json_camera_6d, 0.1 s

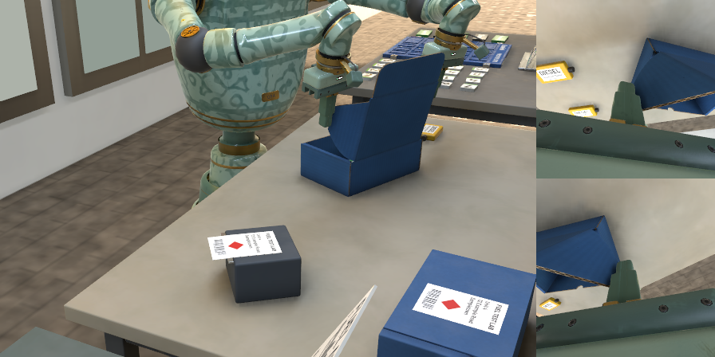R 121 -123 1305, -6 83 56, -78 31 -54, 0. L 396 -209 1505, -17 86 49, -77 19 -61, 0. Base. Camera 589, 0 -92 -40
{"right": {"position": [0.121, -0.123, 1.305], "rotation": [0.620, 0.470, -0.628, -0.782, 0.313, -0.539], "gripper": 0.000}, "left": {"position": [0.396, -0.209, 1.505], "rotation": [0.613, 0.480, -0.627, -0.771, 0.189, -0.609], "gripper": 0.000}, "base": [0.000, 0.000, 0.000]}

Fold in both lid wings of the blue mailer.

{"right": {"position": [0.128, -0.137, 1.331], "rotation": [0.623, 0.472, -0.624, -0.781, 0.335, -0.528], "gripper": 0.000}, "left": {"position": [0.366, -0.211, 1.503], "rotation": [0.615, 0.479, -0.627, -0.766, 0.173, -0.619], "gripper": 0.000}, "base": [0.000, 0.000, 0.000]}
